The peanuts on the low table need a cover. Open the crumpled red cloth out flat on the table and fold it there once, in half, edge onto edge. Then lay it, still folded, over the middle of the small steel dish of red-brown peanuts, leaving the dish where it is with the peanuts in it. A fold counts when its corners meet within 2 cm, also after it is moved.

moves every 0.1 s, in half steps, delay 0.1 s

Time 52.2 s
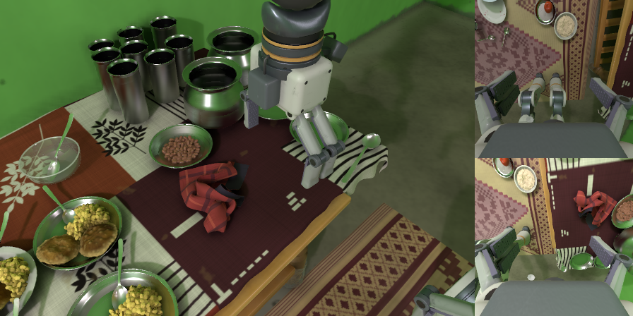C546 R510585337500600500439500579120e534473306 L551594270500600500439500579120e588510220

hold
R501502499
R509508498499496496500
R523518492498488489500e488508508
R537528487492480480500e478512518
R553538481490472471500e471518524
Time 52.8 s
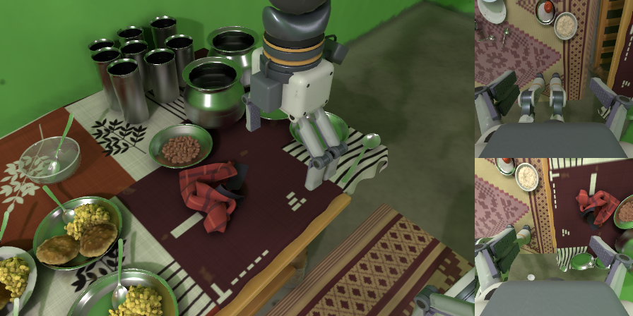C546 R512587337503600499437502577120e533473306 L551594270500600500439500579120e588510220

R568546476486464467500e463528531
R582550471480454461500e457534539
R589548467475448458500e453540549
R595544464468442456500e451544556
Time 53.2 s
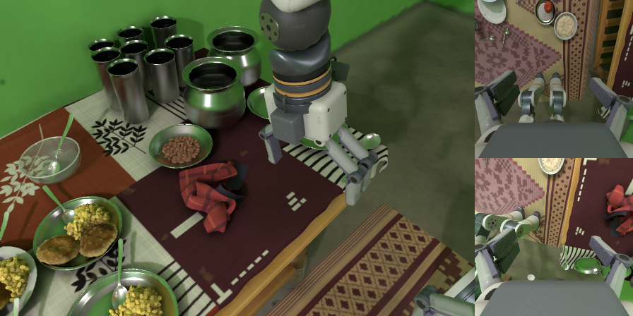C546 R524595332524597494424523561120e526478312 L551594270500600500439500579120e588510220

R593540466459438459500e451550565
R588534465452436463500e452562574
R576532468446434468500e456562585
R556528470441434478500e462566592
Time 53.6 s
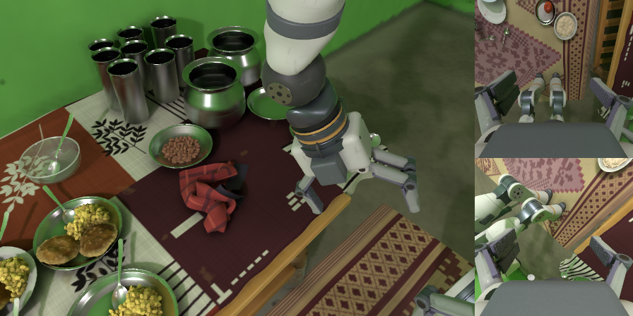C546 R542603326553584488418555518120e517488323 L551594270500600500439500579120e588510220

R538530476437434488500e470568601 Le500506500
R513532482436438499500e480566605
R491536490437444509500e491564611
R472542502443448517500e500564609
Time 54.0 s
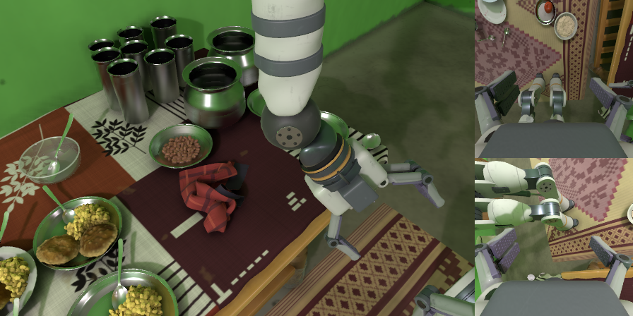C546 R550608321568572483429558460120e511500341 L551594270500600500439500579120e588510220

R453540511448452526500e511554612
R442540523455456534500e520548610
R432536533464462538500e530540609
R423532546473468541500e536532601
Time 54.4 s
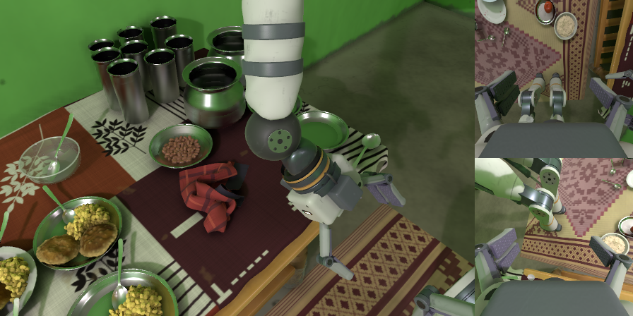C546 R544615321565573480441533426120e512512361 L551594270500600500439500579120e588511220

R413526556484472545500e540522594
R405520571492474548500e542516584
R400514581501478548500e544508577
R396504588505484547500e543502567
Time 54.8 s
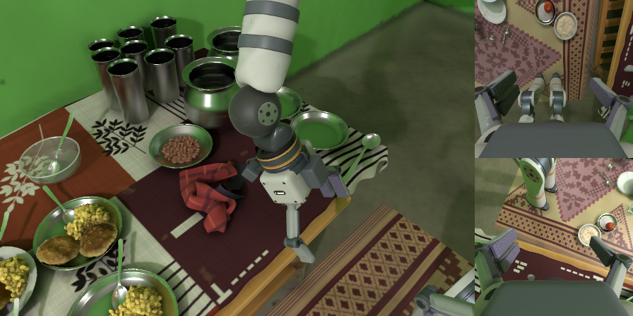C546 R527621332545587480456503410120e520517379 L551594270500600500439500579120e588511220

R399498594511488544500e541496560
R404488594515490543500e539492551
R414484590518492538500e534490542
R427478578517494533500e528490534
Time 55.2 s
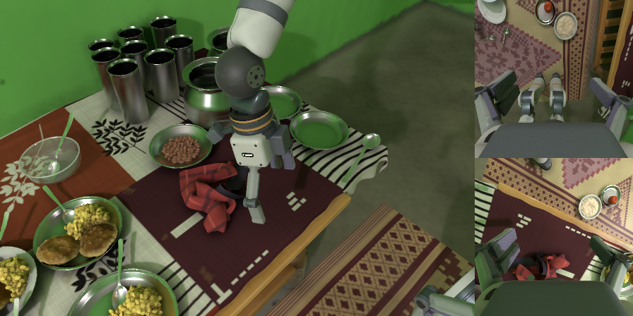C546 R510621347523596487464496407120e528516391 L551594270500600500439500579120e588511220

R442480564515496525500e522492524
R457482548512496519500e518492519
R475490529508498512500e508496509
R488496511e506498503
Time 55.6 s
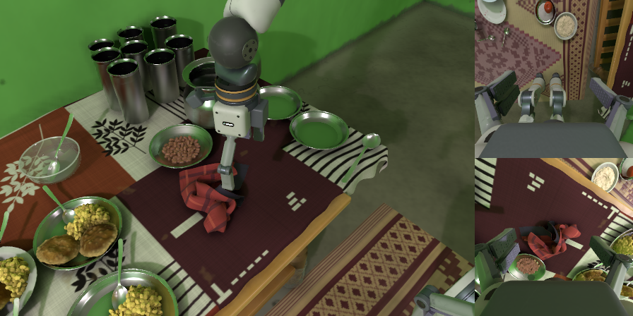C546 R495617363503600498468499405120e533515397 L551594270500600500439500579120e588510220

R499500501e503500500
hold
hold
hold
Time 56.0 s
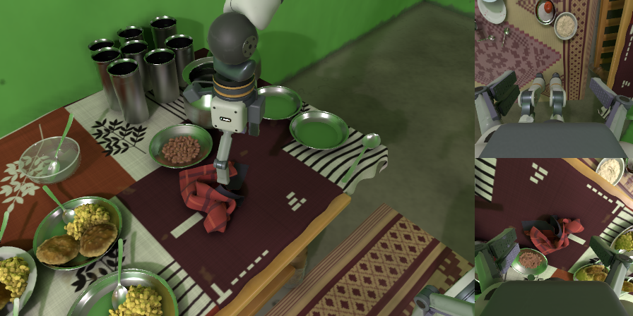C546 R494616365500600500468500405120e533514397 L551594270500600500439500579120e588511220

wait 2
R499498499 L500504500
Re505506506 L501512501e497506500
Re508514509 L501520501e494514500
Re512520513 L501528501501500499500e494524497
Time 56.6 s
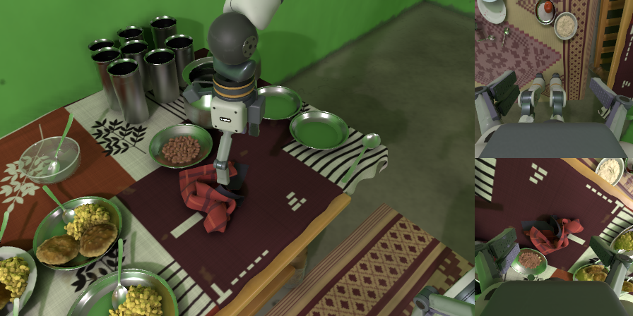C546 R494616364500600500468500405120e533515397 L551595270500600500439500579120e588511220

Re515522513 L500530500e496530496
R500498500e516528515 L501538499e495538494
Re518532516 L501540499e493542495
Re519534515 L499544499e493544495
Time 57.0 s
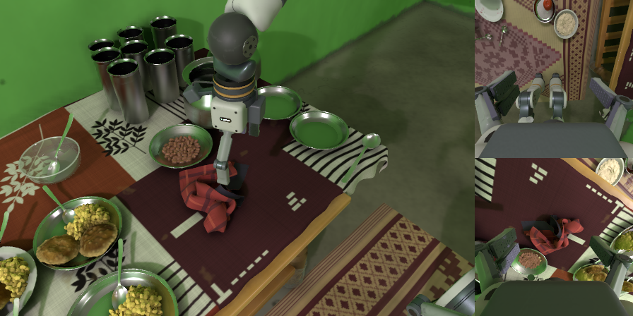C546 R494616365500600500468500405120e536519400 L551601271501600501439500579120e587517220

Re518534513 L499544499e494546497
R500500500e515530511 L499544499e493542498
Re514532509 L500542500e494542497
Re514534509 L500542500e493542498
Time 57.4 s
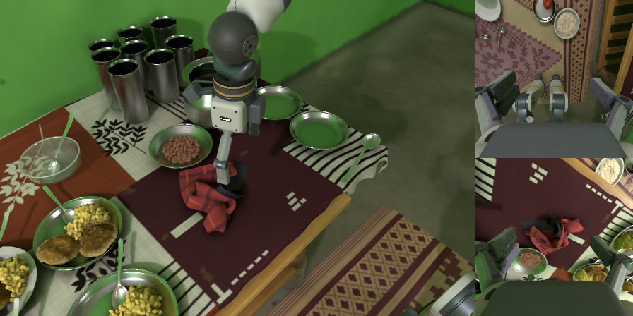C546 R494616364500600500468500405120e539525402 L551609270501600501439500579120e586525219

Re512534508 L500536500499500501500e494538497
R500502500e510528505 L499532499e496530498
Re507520505 L499526499e494524500
L497518500
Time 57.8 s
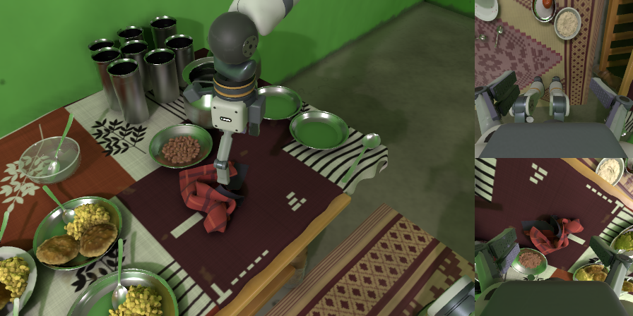C546 R494616365500600500468500405120e542531404 L551617270500600500439500579120e585532218

hold
hold
R500502500
hold
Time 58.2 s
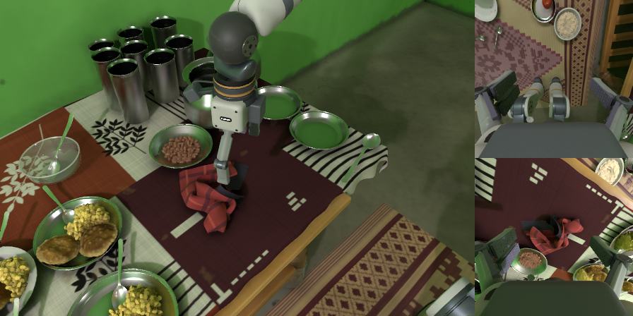C546 R494616365500600500468500405120e542533404 L551619270500600500439500579120e584534218

hold
R503518500500500500474
R503536500500500500460
R506550500500500500460
R504552499500500500460
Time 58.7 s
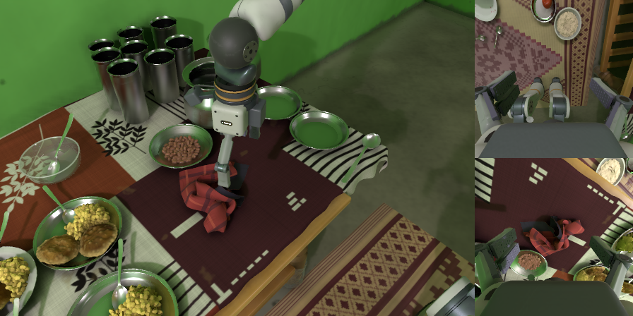C546 R494619365500600500468500405120e541533404 L551619270500600500439500579120e584534218

R506552500501500501460
R503554500501500501460
R503560500500500500460
R503566500500500500460
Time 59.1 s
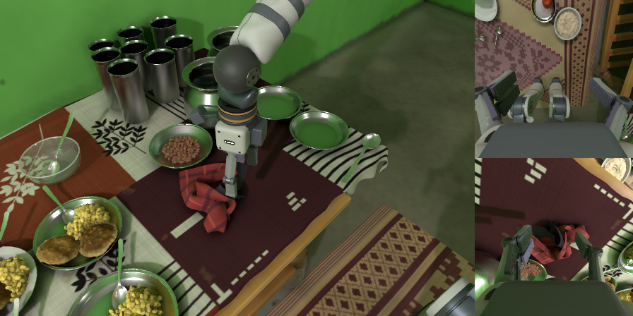C546 R495629365500600500468500405068e538535401 L551619270500600500439500579120e584534218

R503570500
R501566501
R494552503
R490532504
